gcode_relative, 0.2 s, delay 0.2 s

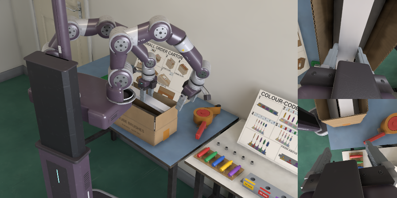R 276 -407 1031, 7 35 -93, 98 -21 -1, 94. L 344 -156 947, 1 8 -100, -98 21 0, 48. Base. Camera -1112 -998 2014, 73 42 -54, 50 -87 0

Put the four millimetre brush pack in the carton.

T2 G91 G1 X8.3 Y1.4 Z-39.2 A-0.4 B0.1 C-0.5 S45.4
